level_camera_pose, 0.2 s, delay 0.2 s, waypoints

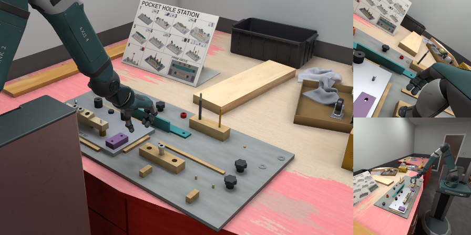R -105 663 1096, -5 99 16, 79 -6 61, 34, tips 15 22 124, 23 72 125, 7 71 125. Base. Camera 779, 1 50 87, 100 -1 0
R474666524495599516579494561034t500500500i500500500m500500500 B500500500

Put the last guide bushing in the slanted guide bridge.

R490669514493599516589500545034 B501500499
